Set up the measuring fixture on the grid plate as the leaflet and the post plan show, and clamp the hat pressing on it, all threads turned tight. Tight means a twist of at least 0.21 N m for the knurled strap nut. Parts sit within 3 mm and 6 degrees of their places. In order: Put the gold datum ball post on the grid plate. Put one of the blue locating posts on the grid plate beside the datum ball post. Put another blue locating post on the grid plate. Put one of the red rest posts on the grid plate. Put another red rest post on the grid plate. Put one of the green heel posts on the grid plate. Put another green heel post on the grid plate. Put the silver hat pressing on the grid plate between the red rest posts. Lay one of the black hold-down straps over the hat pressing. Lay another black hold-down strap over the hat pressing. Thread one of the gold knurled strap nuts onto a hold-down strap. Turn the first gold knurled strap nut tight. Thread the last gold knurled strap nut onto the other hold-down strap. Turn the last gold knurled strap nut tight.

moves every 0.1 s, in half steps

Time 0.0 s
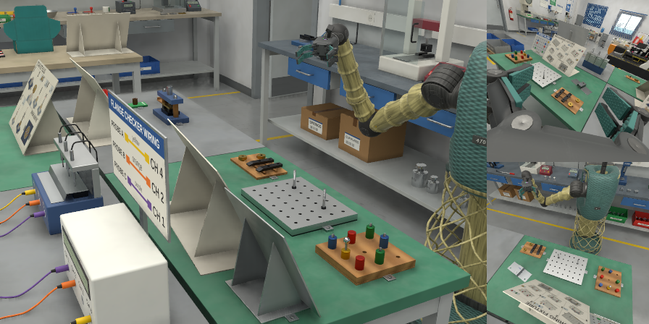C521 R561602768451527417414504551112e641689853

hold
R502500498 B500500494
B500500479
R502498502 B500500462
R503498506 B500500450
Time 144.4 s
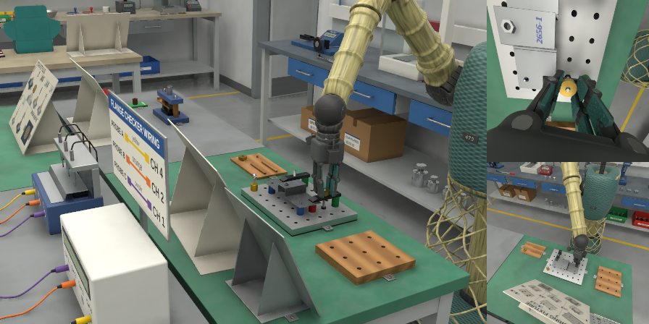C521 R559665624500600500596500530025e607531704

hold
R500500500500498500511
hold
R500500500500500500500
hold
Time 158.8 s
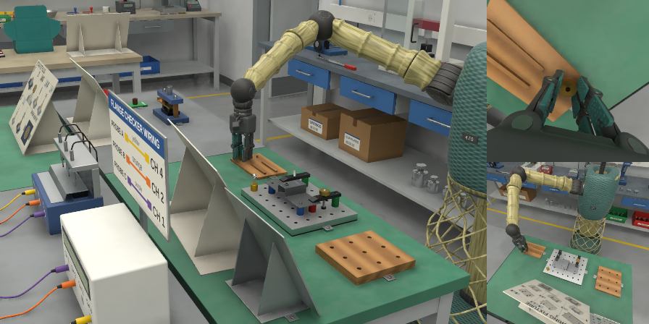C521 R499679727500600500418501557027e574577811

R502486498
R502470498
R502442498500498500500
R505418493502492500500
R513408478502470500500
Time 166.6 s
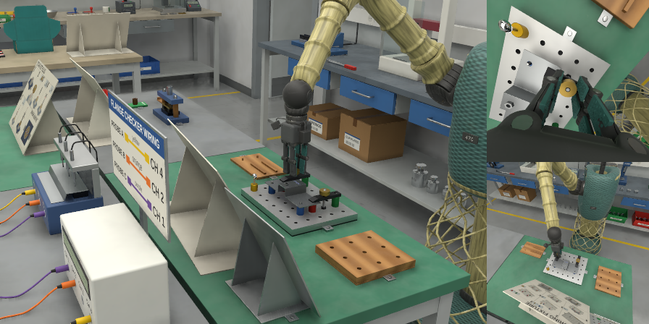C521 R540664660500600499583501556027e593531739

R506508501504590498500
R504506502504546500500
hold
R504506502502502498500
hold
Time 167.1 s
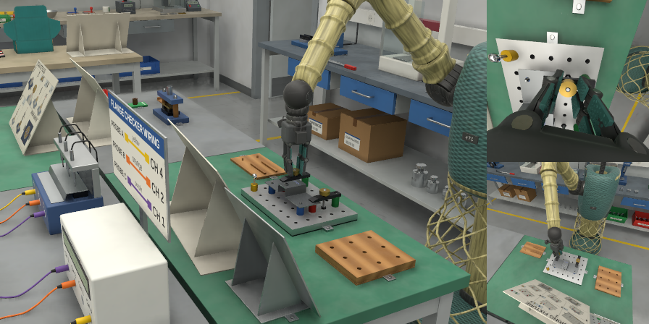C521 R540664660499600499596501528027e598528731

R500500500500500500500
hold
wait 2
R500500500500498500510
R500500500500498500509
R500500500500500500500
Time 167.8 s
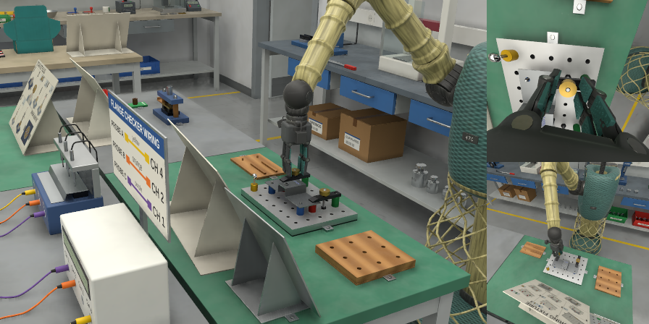C521 R540664660499600499596501529037e598528732

hold
R502500500502486500500
R504504500502442498500
R504506500500402498500
R500504500498386500500e451536564
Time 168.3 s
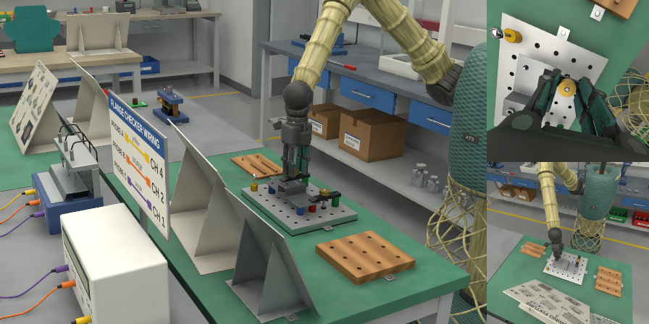C521 R540664660501600501577499564036e592531738

R502502500496382500500
R504498498498382500500
R500500500498382500500e458544555
R498502500498382500500
R502500498498384500500
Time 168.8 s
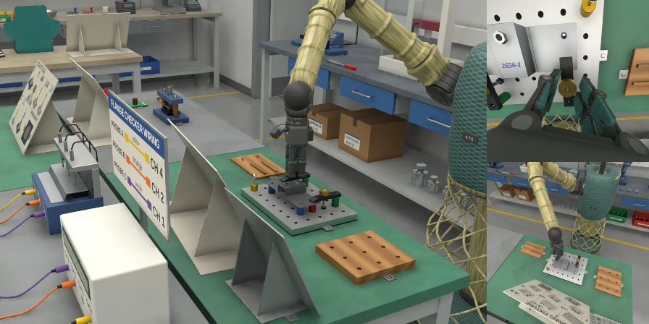C521 R540665660501600500476500597036e580543754

R502498498498386502500
R500500500498388500500
R500502500498392500500e474544531
R500502500498392500500
R502500500498392500500
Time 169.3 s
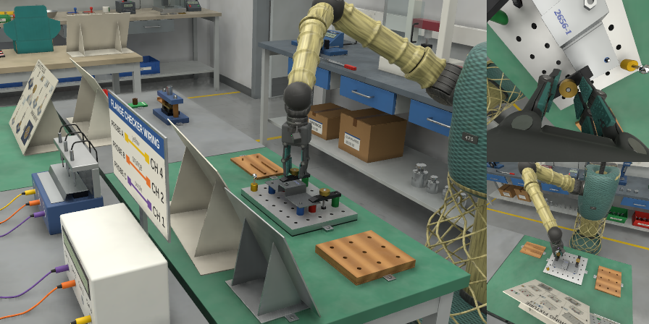C521 R540665660500600500404500526036e572556765

R500498500498394500500
R500500500500392502500
R500502498500394502500e486530514
R502500498498394500500
R500500500498392500500
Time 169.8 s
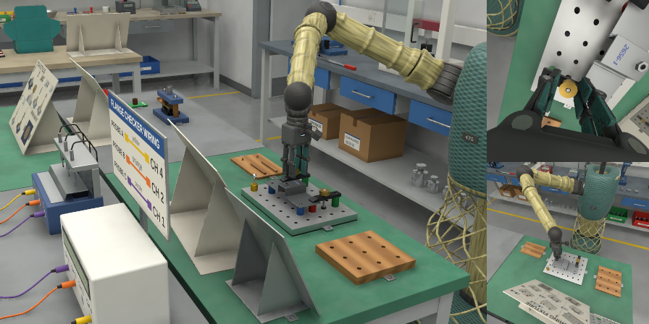C521 R540665660500600500427500432036e567566770

R500500500500394500500
R500502500500396500500
R502500498498398502500
R502500500498396502500
R500500500500396500500
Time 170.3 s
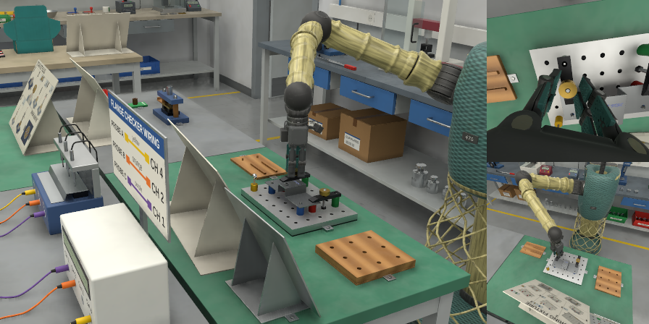C521 R540665660500600500517500401036e564574774

R500502500500398500500
R500500498500398502500
R502500500500418502464
R502500500500458500500
hold
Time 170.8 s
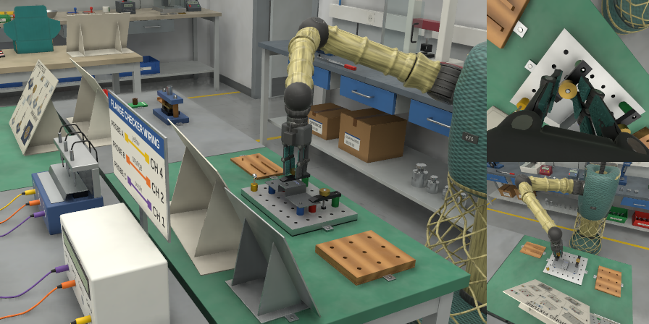C521 R540666660500600500581500441027e563579775

hold
hold
hold
R500500500500544500500
R500500500500588500500
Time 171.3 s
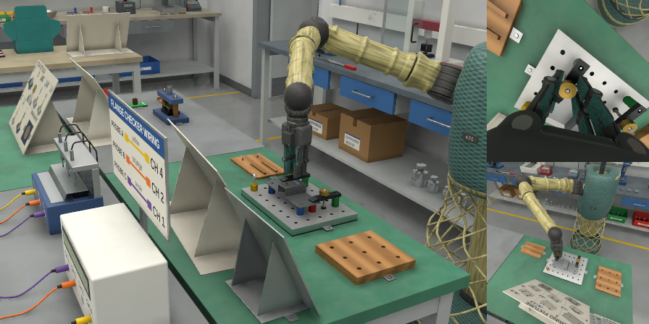C521 R540666660500600500566500425026e563579775

R500500500500606500500
R500500500500606498500
R500500500502606498500
R500500500502606498500e512466486
R500500502500604500500
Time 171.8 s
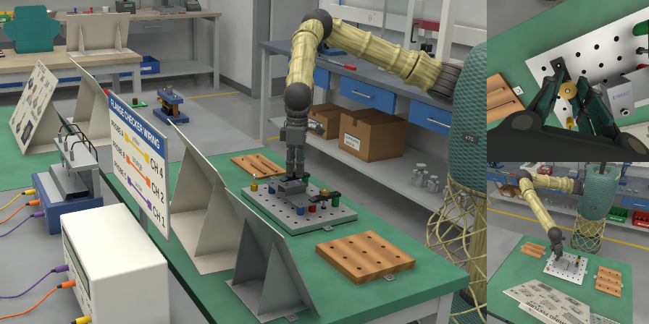C521 R540666660500600500472500404026e565572772

R500500502502606500500
R500500502502606498500
R500500502502606498500
R502500502502604500500
R502502502504604498500
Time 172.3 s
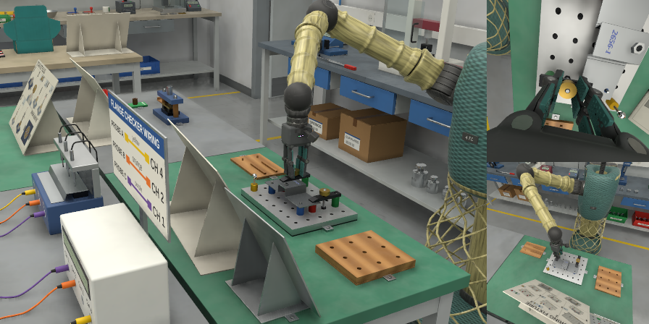C521 R540666660500600499405499470026e569563769

R502502502504606498500
R502502502504608498500
R504502502502610498500e523456471
R504502502502610498500
R504502502504610498500
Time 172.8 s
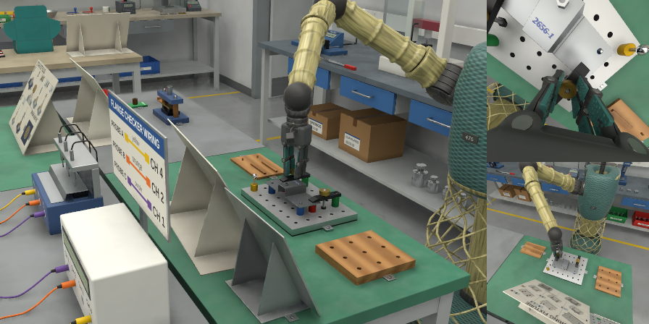C521 R540666660499600499425500567026e574552762

R504502502502610496500
R504502502502610498500
R506502501502610498500e535454454
R506502501502610498500
R506502501502612498500
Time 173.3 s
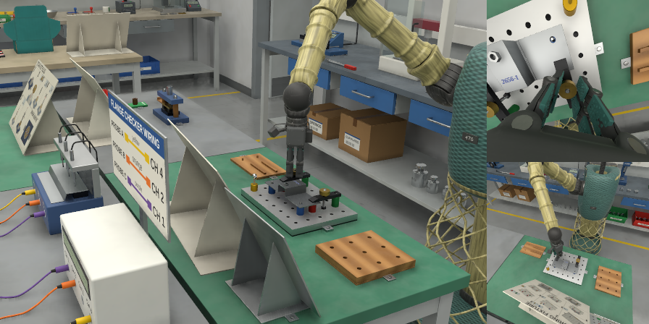C521 R540665660500600499520501598026e583541751

R506504501504612498500e541458441
R506504499504610498500
R506504499504610498500
R504504500504610498500e550466428
R504504500504590498500
